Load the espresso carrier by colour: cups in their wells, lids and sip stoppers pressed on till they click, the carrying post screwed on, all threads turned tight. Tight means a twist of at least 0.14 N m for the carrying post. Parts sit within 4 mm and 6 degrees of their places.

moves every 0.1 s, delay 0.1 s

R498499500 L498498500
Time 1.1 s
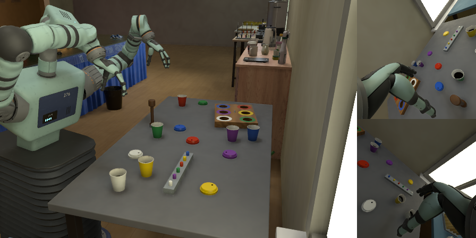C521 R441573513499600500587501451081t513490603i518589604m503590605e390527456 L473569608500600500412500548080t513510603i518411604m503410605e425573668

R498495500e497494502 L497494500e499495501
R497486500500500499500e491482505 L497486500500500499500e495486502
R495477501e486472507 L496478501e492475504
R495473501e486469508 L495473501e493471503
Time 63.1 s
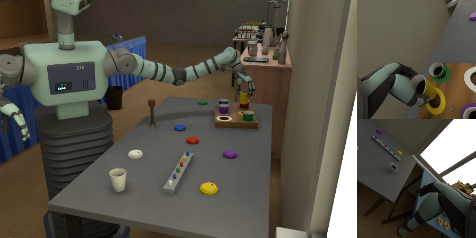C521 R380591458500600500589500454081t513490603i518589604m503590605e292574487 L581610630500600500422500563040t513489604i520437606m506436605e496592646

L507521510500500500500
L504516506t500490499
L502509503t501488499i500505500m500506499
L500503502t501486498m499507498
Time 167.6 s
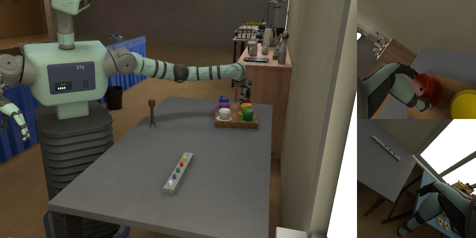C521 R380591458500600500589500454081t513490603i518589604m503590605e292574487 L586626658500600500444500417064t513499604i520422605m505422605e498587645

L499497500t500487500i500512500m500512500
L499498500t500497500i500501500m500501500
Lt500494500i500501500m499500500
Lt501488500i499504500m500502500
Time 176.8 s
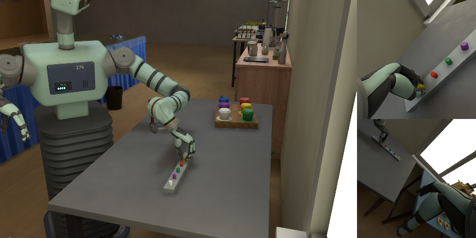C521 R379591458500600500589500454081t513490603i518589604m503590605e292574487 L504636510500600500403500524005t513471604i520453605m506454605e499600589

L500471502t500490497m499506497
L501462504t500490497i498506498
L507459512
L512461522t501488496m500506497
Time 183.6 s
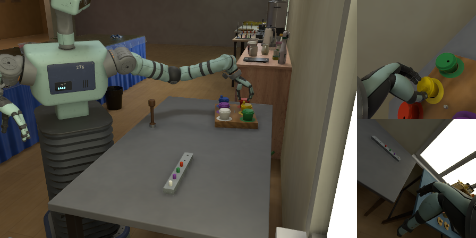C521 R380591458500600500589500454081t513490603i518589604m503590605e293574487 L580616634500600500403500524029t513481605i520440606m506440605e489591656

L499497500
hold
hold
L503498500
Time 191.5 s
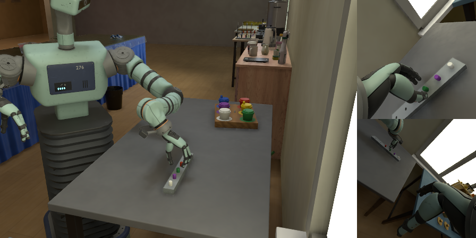C521 R379591458500600500589500454081t513490603i518589604m503590605e292574487 L497631489500600500403500524029t513481605i520440606m505440606e491596568

hold
L500498501
hold
L500502501t500493500i500506500m500505500
L500509500
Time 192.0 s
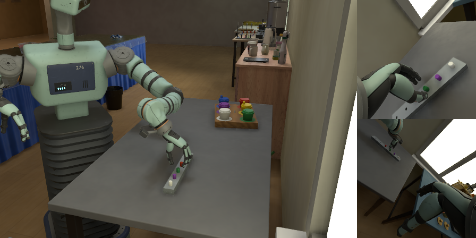C521 R379591458500600500589500454081t513490603i518589604m503590605e292574487 L498631489500600500403500524028t513481605i520440606m505440606e491596568

L500512500t500493500i500507500m500506500
L500510501t499493499i500507499m500506499
L500506501t499493499i500507499m500506499
Li500506500m500505500
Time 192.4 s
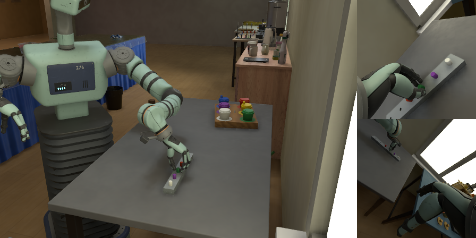C521 R379591458500600500589500454081t513490603i518589604m503590605e292574487 L498636489500600500403500524011t513472605i520449605m505448605e490598568

Li500504500m500504500
Lt500501500i500505500m500499500
hold
Lt501493498i499502499m500503499
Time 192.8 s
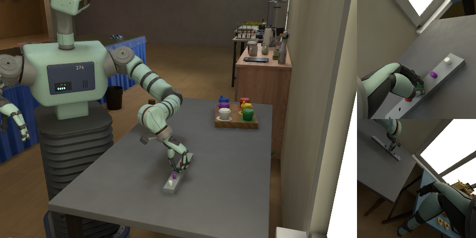C521 R379591458500600500589500454081t513490603i518589604m503590605e292574487 L498636489500600500403500524007t512472605i521454606m505449605e490598568

Lt502486496i498503498m500506498
Lt502490497i499501499m500504499
Lt501491497i499504498m500504498
Lt501490497i499505498m500505498
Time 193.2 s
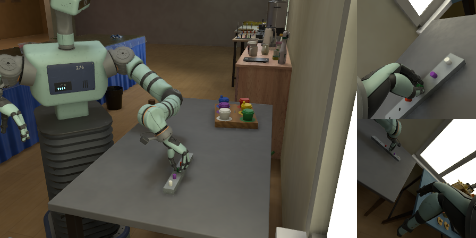C521 R379591458500600500589500454081t513490603i518589604m503590605e292574487 L498636489500600500403500524004t513469604i520453605m505451605e490598568

Lm500506498
L500495501t501489496
L500488501
L500477502
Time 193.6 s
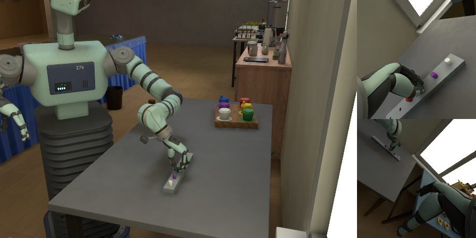C521 R379591458500600500589500454081t513490603i518589604m503590605e292574487 L498635489500600500403500524003t513468604i520454605m506451605e490598568

L501466503
L504460507
L509459516e513483507
L516465527t501487495i498506498m499507496
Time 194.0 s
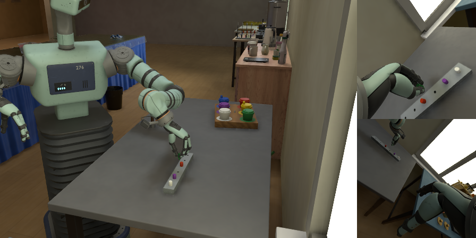C521 R379591458500600500589500454081t513490603i518589604m503590605e292574487 L499621491500600500403500524003t513468604i520454605m506451605e492594568

L523475537t501486495i498507498m499508496
L528486543i498507497
L529494546t502486494
L529498547
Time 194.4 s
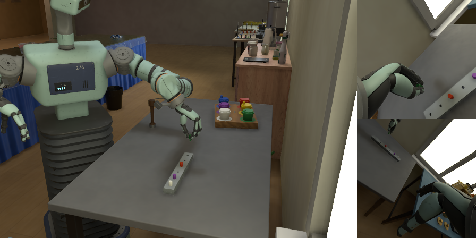C521 R379591458500600500589500454081t513490603i518589604m503590605e292574487 L510612507500600499403500524003t512468604i520454605m505451605e502588581

L529499546
L529499545e507495546
L529499546e504494546
L528499546e502491546
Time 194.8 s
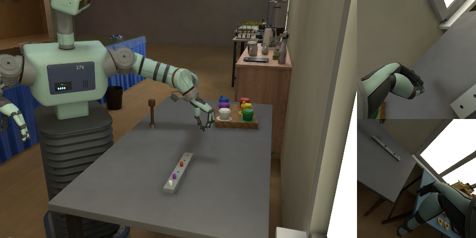C521 R379591458500600500589500454081t513490603i518589604m503590605e292574487 L523612527500600499403500524002t513468604i520454605m505451605e507586603

L528499546e499488545
L529498545e496486543
L529498545e493488542
L528499546t501486495m500508496e491491538
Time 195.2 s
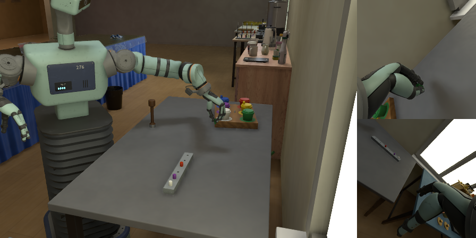C521 R379591458500600500589500454081t513490603i518589604m503590605e292574487 L536611547500600499403500524002t513468604i520454605m505451605e507580625

L528499546e489496534
L529499546e488502529
L529499546e487508526
L528499545e487512521
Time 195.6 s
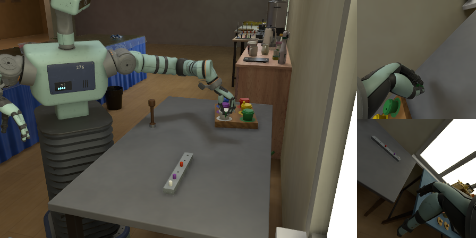C521 R379591458500600500589500454081t513490603i518589604m503590605e292574487 L549611567500600500403500524003t512468604i520454605m505451605e502578641

L528499545e488512517
L528500546e489511514
L528501546
L527502545
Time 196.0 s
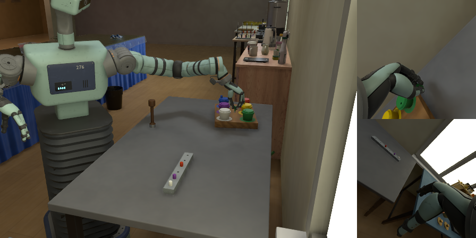C521 R379591458500600500589500454081t513490603i518589604m503590605e292574487 L562611587500600499403500524003t512468604i520454605m505451605e496583650

L527504544
L524504539
L520504533
L514503524
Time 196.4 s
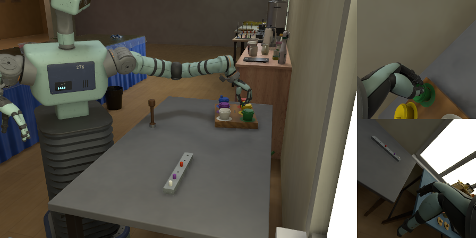C521 R380591458500600500589500454081t513490603i518589604m503590605e292574487 L574613605500600500403500524003t512468604i520454605m505451605e493586653

L508501516
L504499508
L501499503t500486495i499506498m500509496
hold
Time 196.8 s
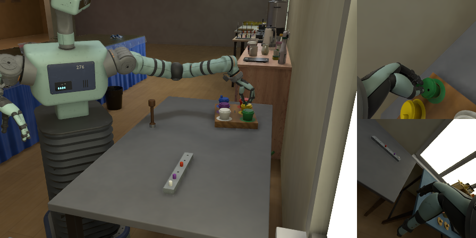C521 R380591458500600500589500454081t513490603i518589604m503590605e292574487 L578614611500600500403500524003t512468604i520454605m505451605e493586653

hold
hold
hold
hold
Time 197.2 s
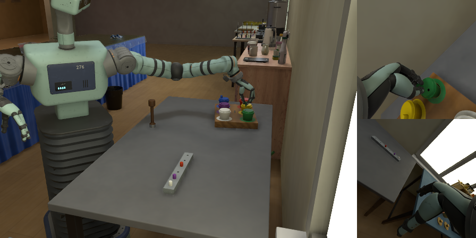C521 R380591458500600500589500454081t513490603i518589604m503590605e293574487 L578614611500600500403500524003t512468604i520454605m505451605e493586653

L498497499
L497497499
hold
hold
hold
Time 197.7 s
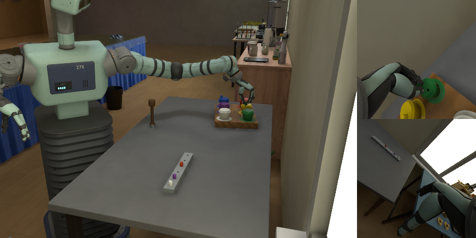C521 R380591458500600500589500454081t513490603i518589604m503590605e292574487 L578614611500600500403500524003t512468604i520454605m505451605e493586653

L499502500
L500506500
L500507500
L499506500
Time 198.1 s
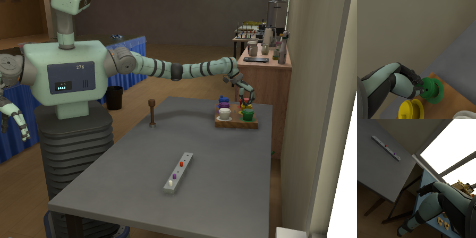C521 R380591458500600500589500454081t513490603i518589604m503590605e292574487 L578617611500600500403500524003t512468604i520454605m505451605e493587653

L499504501
L499502501
L498501500t501486495i499505499m499510495
L498501500
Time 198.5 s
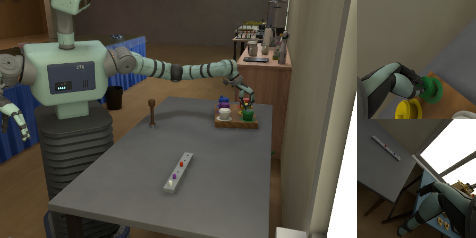C521 R380591458500600500589500454081t513490603i518589604m503590605e292574487 L578619611500600500403500524003t512468604i520454605m505451605e493588653

L499500501
hold
hold
hold
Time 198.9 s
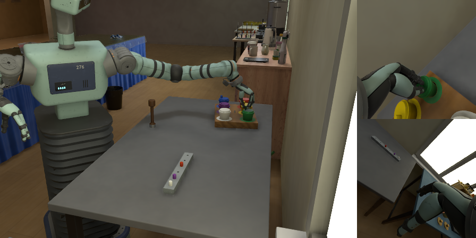C521 R380591458500600500589500454081t513490603i518589604m503590605e292574487 L578620611500600500403500524002t512468604i521455606m505451605e492589653

L499500500t500493498i499502499m500505498
L499501500t500501500i500499500m500501500
L499501501m500499500
Lt500501500i500498500m500498500
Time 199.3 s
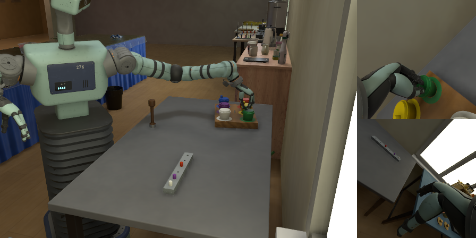C521 R380591458500600500589500454081t513490603i518589604m503590605e292574487 L578621611500600500403500524005t512470605i521454606m505450605e492589653

Lt500501500i500498500m500497500
Lt500502500i500497500m500497500
L499495500t500508500i501488500m500491500
L498492500t500511500i499487500m500490500
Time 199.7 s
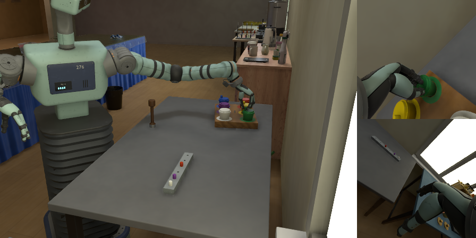C521 R380591458500600500589500454081t513490603i518589604m503590605e292574487 L578620611500600500403500524013t512473605i521449606m505446605e492589653

L498490501t501509500i499491500m500494500
L499489501
L499489500
L499491500
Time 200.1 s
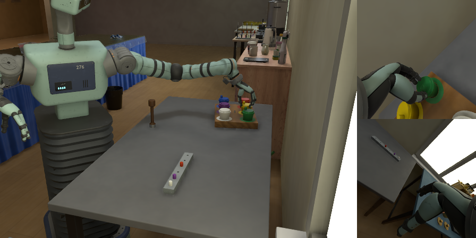C521 R380591458500600500589500454081t513490603i518589604m503590605e292574487 L578616611500600500403500524029t513481605i520440606m505440605e493587653

L499494500
hold
hold
hold
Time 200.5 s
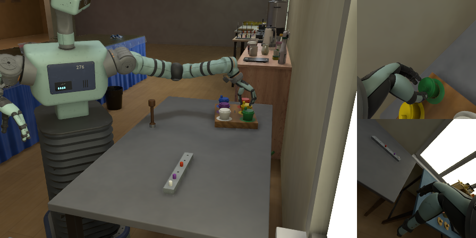C521 R380591458500600500589500454081t513490603i518589604m503590605e292574487 L578615611500600500403500524029t513482605i520440606m505440605e493586653

L503498500
L507499500
L510499499
L511500499
